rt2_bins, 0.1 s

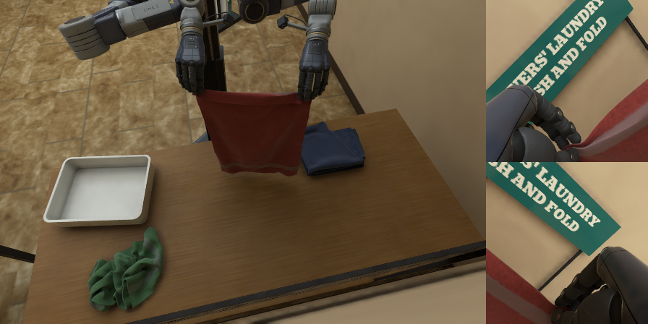R 452 32 543, 42 -5 -91, 91 2 42, 0, tips 16 36 125, 18 52 126, 3 52 125, -13 47 121, -28 49 109. L 490 327 541, 42 -5 -91, -87 27 -42, 2, tips 11 -37 124, 22 -53 126, 4 -54 126, -13 -47 122, -28 -49 109. Base. Camera 1017 138 1079, -50 1 -86, 5 100 -1

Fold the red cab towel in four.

0 128 128 128 128 128 128 255 128 128 128 128 128 128 128 128 128 128 128 128 128 128 128 128 128 128 128 128 128 255 128 128 128 128 128 128 128 128 128 128 128 128 128 128 128 121 116 136
